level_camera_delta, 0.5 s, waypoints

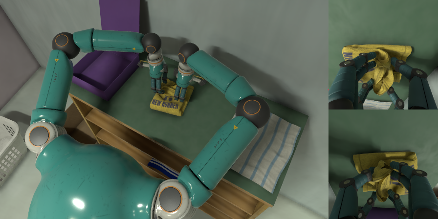R 27 857 646, -9 100 3, -38 -1 -93, 30, tips 0 -24 145, 12 23 146, -12 23 146. L -57 856 688, 10 99 -4, 38 0 93, 30, tips 0 24 146, 12 -23 147, -12 -23 147. Base. Camera 1758, -5 83 55, 100 6 0

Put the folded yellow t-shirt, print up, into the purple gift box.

R534505581508500496501t500500500i500500500m500500501 L531505579508500497501t500500500i500500500m500499500 B500500500
